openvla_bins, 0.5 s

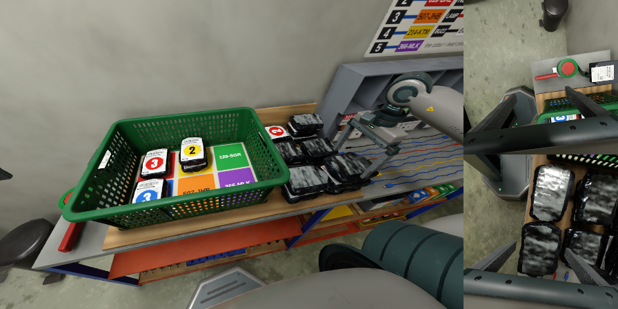R 435 20 566, 0 70 72, -21 -70 68, 128. L -536 99 321, 0 70 72, -20 -70 68, 128. Base. Head -18 46. Camera 595, 0 -70 -72

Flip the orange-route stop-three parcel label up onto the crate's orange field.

128 147 148 128 128 128 255 128 128 128 128 128 128 255 128 128 128 128 128
